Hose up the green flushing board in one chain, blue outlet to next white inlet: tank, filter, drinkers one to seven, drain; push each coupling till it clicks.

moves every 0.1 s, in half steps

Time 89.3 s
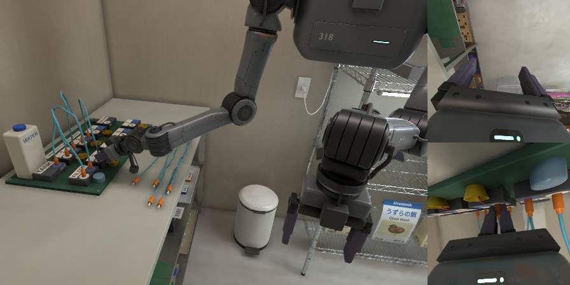C528 R399632456422553532465504406012e523577458 L550593332500600500595500469094e616559389

hold
hold
R503498500500500500500
R521486493
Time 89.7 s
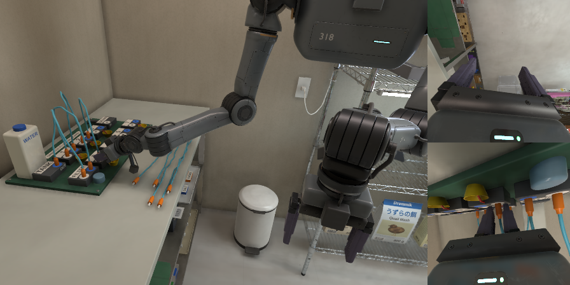C528 R399632456422554532465504406021e523577458 L550592332500600500595500469094e616559389

R545476492503498494500
R568474518510490482500
R578478552517480466500
R577490585523472455500e548502590
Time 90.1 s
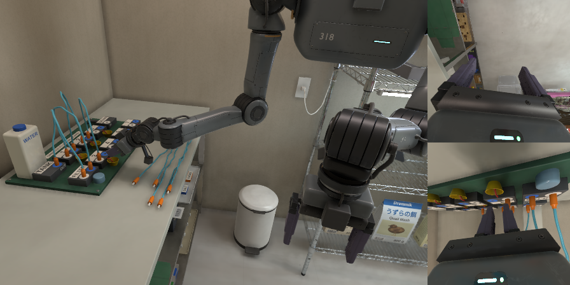C528 R411627458426560531471512405021e535579465 L550592332500600500595500469094e616559389

R569502603528468448500
R565506610530466445500
R566504611529466444500
R566504614528468445500
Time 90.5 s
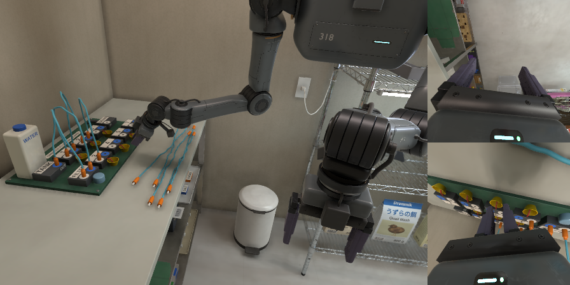C528 R428627483449581530509539408021e541576486 L550592332500600500595500469094e616559389

R568502616529468447500
R568502616529468447500
R568502616528470448500
R566500614526472449500
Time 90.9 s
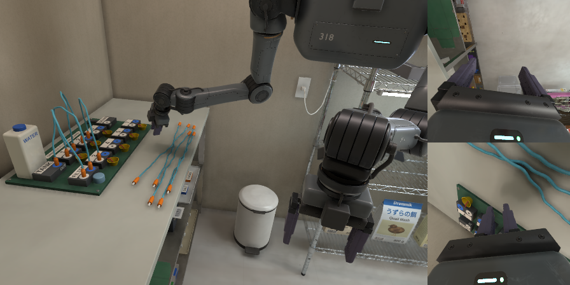C528 R443628508475589539547546425021e544571502 L550592332500600500595500469094e616559389

R568498613525472451500
R566496614525472451500
R566498614526472452500
R563496614525472454500
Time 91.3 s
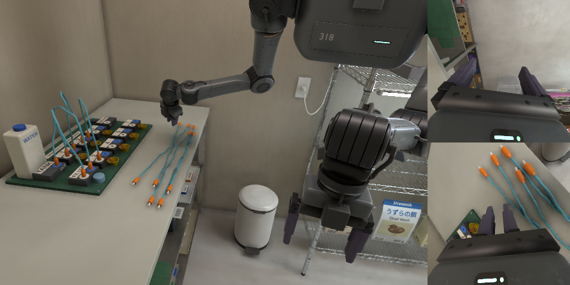C528 R456627530495586551574538444021e547564514 L550592332500600500595500469094e616559389

R565498613525472454500
R559506604525472454500
R551516590525472454500
R530528557520478461500
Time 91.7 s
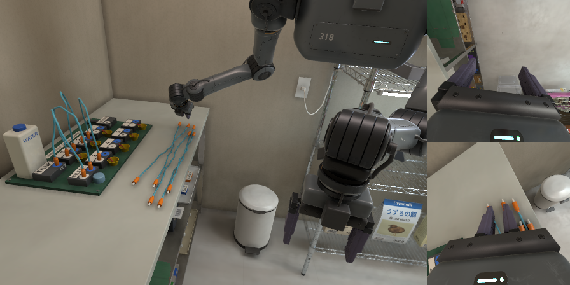C528 R471629556512571570595512471021e547554525 L550593332500600500595500469094e616559389

R512534524513484473500
R503524506507490485500
R503512503504496493500
R501506501
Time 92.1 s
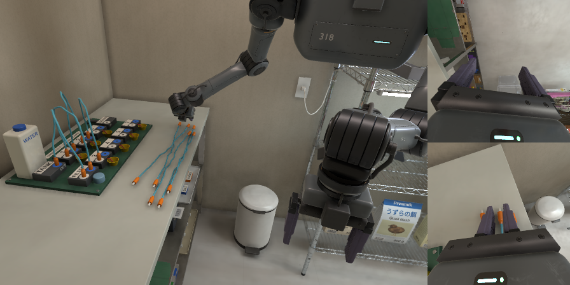C528 R473634560516563576598500480021e541552528 L550592332500600500595500469094e616559389

R499502499500500500500
hold
hold
hold
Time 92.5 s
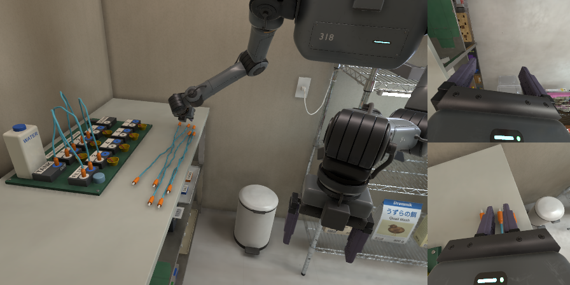C528 R473634560516563576598500480021e541552528 L550593332500600500595500469094e616559389

R499520499
R496540499500502500500
R496542499
R499532499
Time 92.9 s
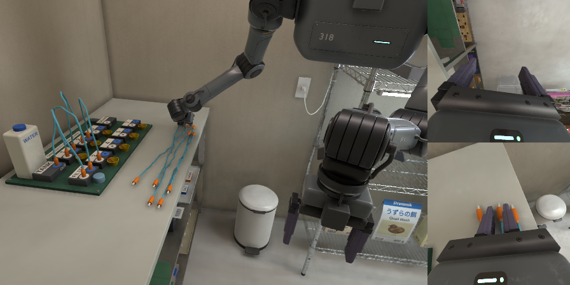C528 R472641560517563576598500479021e537555526 L550592332500600500595500469094e616559389

R500518500
hold
hold
R500500500500500500479
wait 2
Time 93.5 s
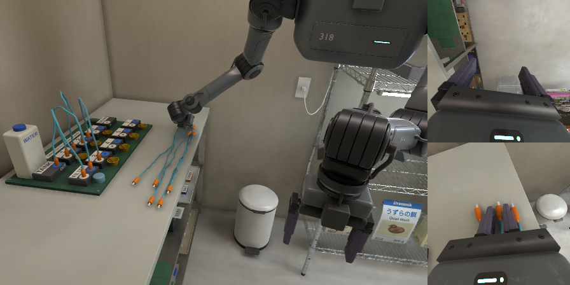C528 R472643560517563576598500479021e536555525 L550593332500600500595500469094e616559389

hold
hold
hold
hold
hold
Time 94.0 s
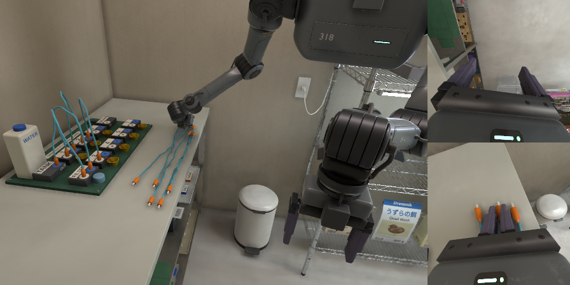C528 R472643560517563576598500479012e536555525 L550593332500600500595500469094e616559389

R499474496493506507500
R492450486486514517500
R474444464478522527500
R453450434471528534500
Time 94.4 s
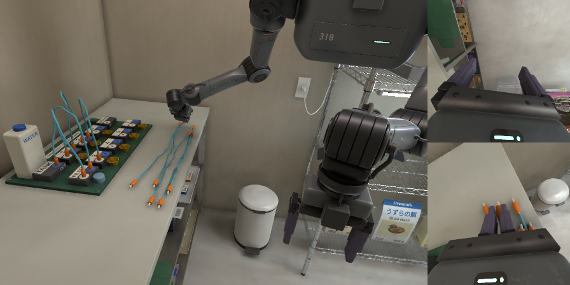C528 R468633554515575565593511466012e544558522 L550593332500600500595500469094e616559389

R438464413468530539500
R426476401465532542500
R422480397465534542500
R419480397464534540500
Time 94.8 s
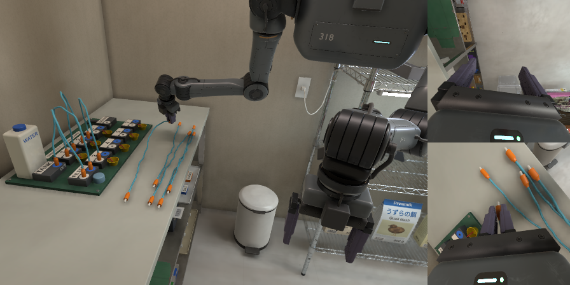C528 R454628535504590543579524443012e542570503 L550593332500600500595500469094e616559389

R418480396464534540500
R418478396465532542500
R418476398464532543500
R418476398464532543500
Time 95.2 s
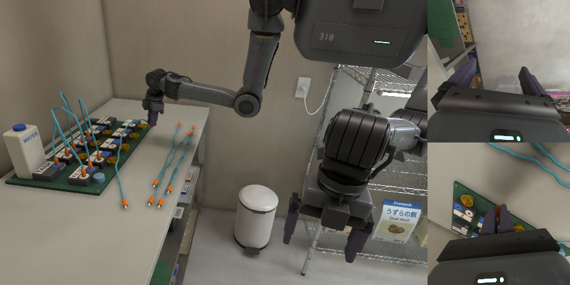C528 R436623512482597518552526419012e533578479 L550593332500600500595500469094e616559389

R418474398465534542500
R417476400465534542500e454490364
R416488408467532541500e444474351
R416506420470530538500e440456358
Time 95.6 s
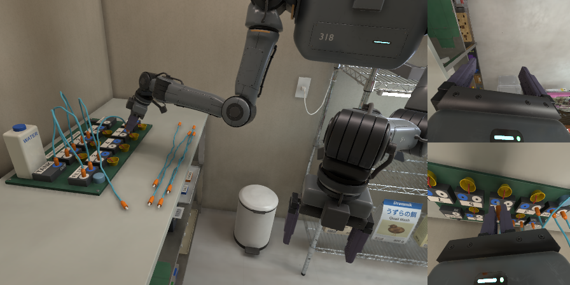C528 R415618488451587500520511403012e523576448 L550592332500600500595500469094e616559389

R427530448476524529500e439454397
R442548472483516522500
R462542490488510514500
R479528495494504508500
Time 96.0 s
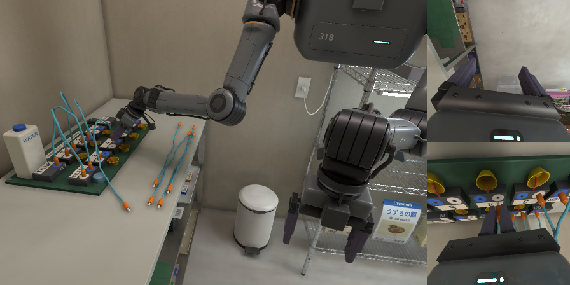C528 R404627483439579496507501400012e511568433 L550593332500600500595500469094e616559389

R490514498
R497508500
R499504501500500500500
hold
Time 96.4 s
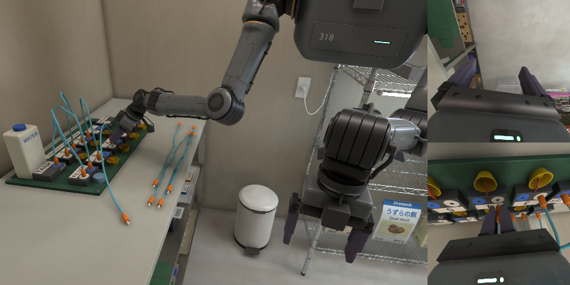C528 R403628482438578496507500400012e510567433 L550593332500600500595500469094e616559389

hold
hold
hold
R500502500499500501500
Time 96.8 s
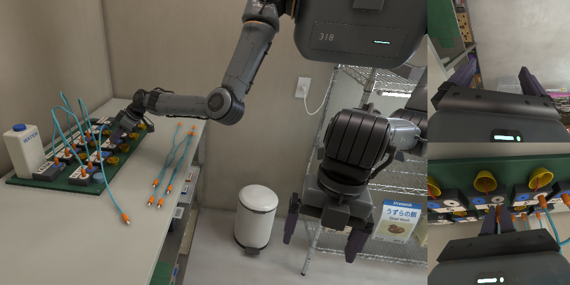C528 R403628482438578496507500400012e510567433 L550593332500600500595500469094e616559389

R500506500497500503500
R501514499
R504520499497500500500
R509522497497500497500
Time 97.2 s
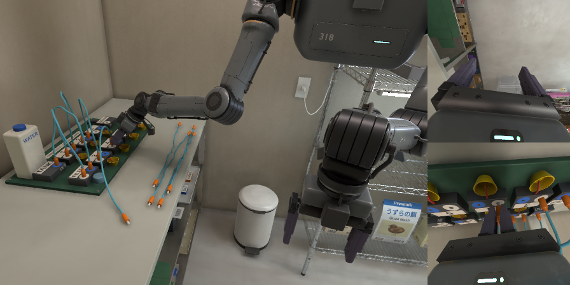C528 R403631482437577494507499400012e509567433 L550592332500600500595500469094e616559389

R511526495
R514530492497502494500
R517532492
R519536490496500490500
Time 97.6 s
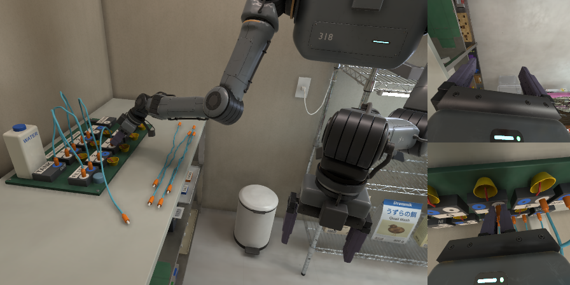C528 R404632482436576495506498400012e509567432 L550593332500600500595500469094e616559389

R520540489
hold
R520532489
hold
hold
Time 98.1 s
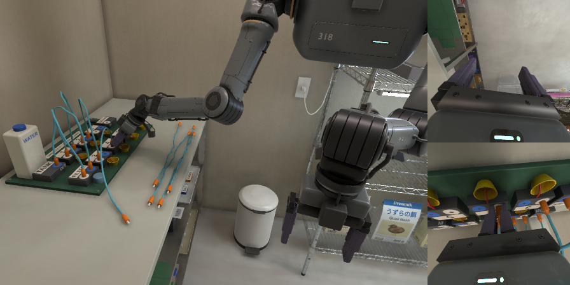C528 R404633482436577495506498400012e510567433 L549593332500600500595500469094e616559389

R511516495497500494500
R503502500499500499510
R500500500500500500509
hold
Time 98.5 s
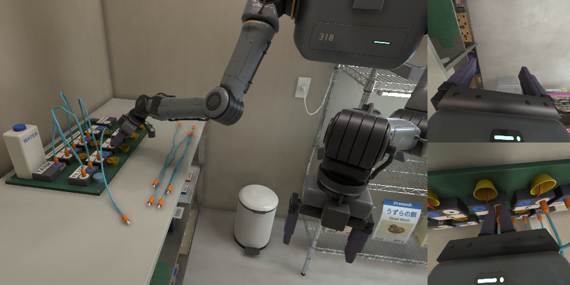C528 R404633482436576495506498400012e509567433 L550593332500600500595500469094e616559389

R500498500
R503496500
R517480500
R534462492496502499503e517488466
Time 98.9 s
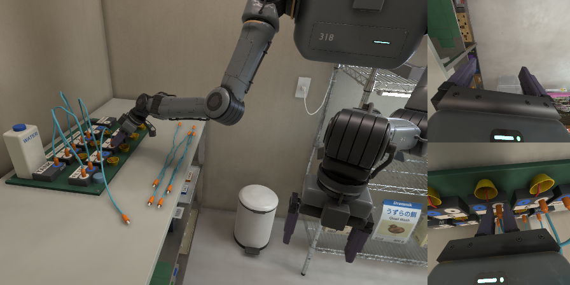C528 R405631483436577495506498400021e510567432 L550592332500600500595500469094e616559389

R546456461482508498500
R549458427467512498500
R544472396458518499500
R536486382451522498500
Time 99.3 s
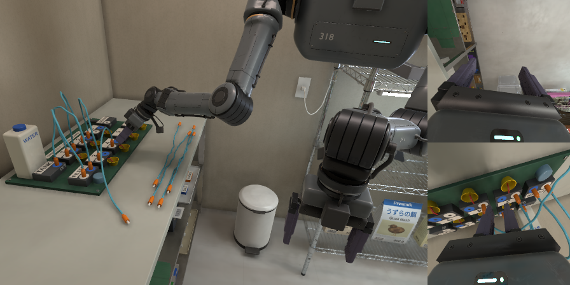C528 R415622468436575484497477403024e513558416 L550593332500600500595500469094e616559389

R530494373448524492500e488420419
R532498375449524485500e500428434
R534502377455524474500e532458452
R536506382461524460500
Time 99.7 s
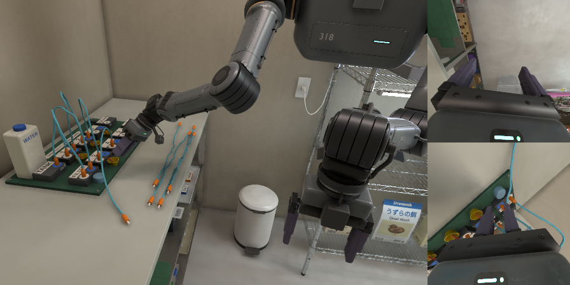C528 R422621441440573468475445421024e515543401 L550592332500600500595500469094e616559389

R536510390465522450500e573540512
R534512397471520444500
R537514406477518439500
R535512407478516435500
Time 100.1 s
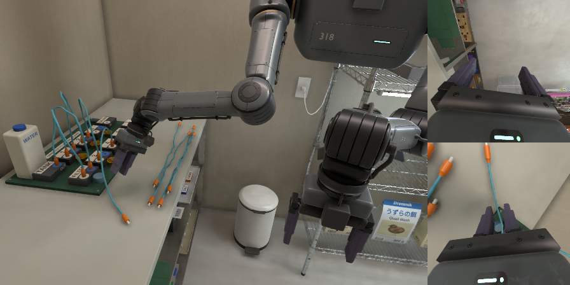C528 R429623420462583459444444438024e526554408 L550593332500600500595500469094e616559389

R537512411480514433500
R535512416480514433500
R532520424478514435500e429512547
R526530435480514436500e423490524
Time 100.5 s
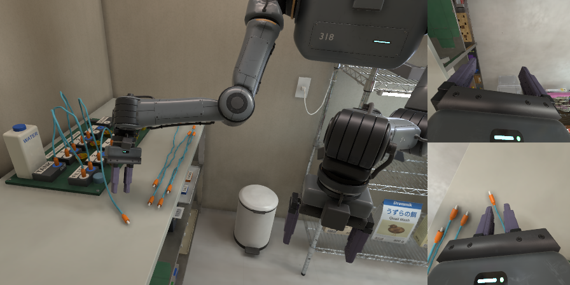C528 R438627398504585447414476455024e514562421 L550593332500600500595500469094e616559389

R519536459484512449500
R506532480488508464500
R502524493492504480500
R500512497496502490500
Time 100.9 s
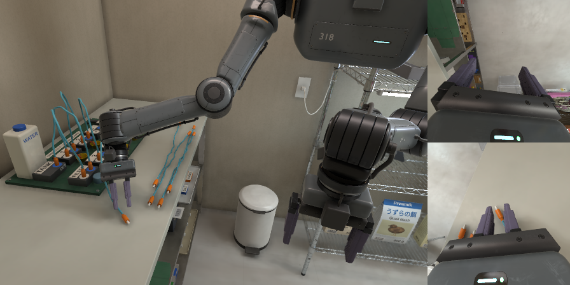C528 R441633392524575439408499462024e501557423 L550593332500600500595500469094e616559389

hold
hold
R500500500
hold
hold
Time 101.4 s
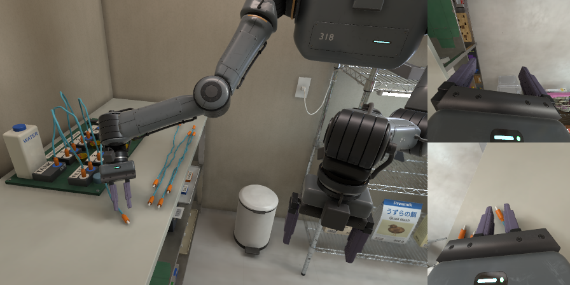C528 R442634392525574438407500462024e501557423 L550593332500600500595500469094e616559389

hold
R500522503
R503540503497498500500
R501540501
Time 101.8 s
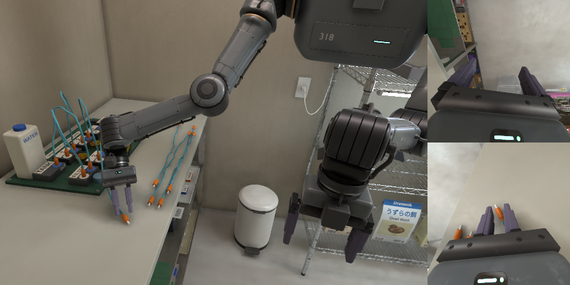C528 R442640392526573437408500462024e499556423 L550593332500600500595500469094e616559389

R500532500
R499518499
hold
R500500500
